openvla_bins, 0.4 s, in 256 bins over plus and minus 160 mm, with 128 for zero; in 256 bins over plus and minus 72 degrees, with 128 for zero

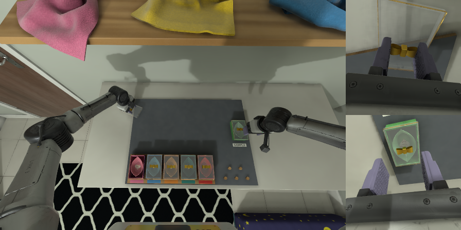R 394 81 672, 0 36 93, -100 -1 0, 54. L -266 -43 856, 9 37 93, 42 -86 30, 38. Base. Head 0 69. Camera 822, 0 -36 -93

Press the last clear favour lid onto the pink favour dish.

128 128 128 128 128 128 147 141 176 85 130 136 154 99 128 128 128 128 128
